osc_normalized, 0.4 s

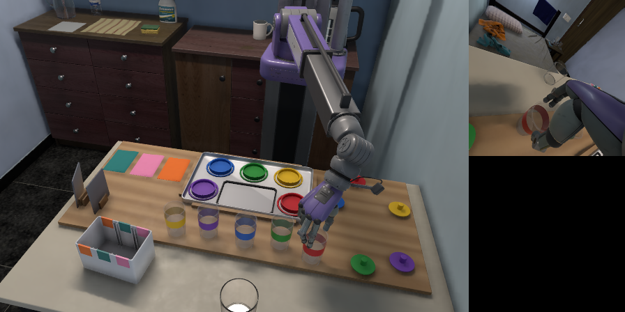R 902 216 953, 0 0 -100, 84 -54 0, 59, tips 15 10 122, 24 84 123, 6 83 123, -9 31 78, -18 32 70. Base. Camera 1564 181 1662, -77 -22 -60, -29 96 2

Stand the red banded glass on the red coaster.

[0.000, 0.002, -0.055, 0.000, 0.000, 0.000, 0.14, 0.005, 0.007, -0.005, -0.005, -0.015, 0.002, 0.001, -0.014, -0.004, 0.000, -0.005, -0.009, 0.004, 0.000, -0.007, 0.000, 0.000, 0.000]
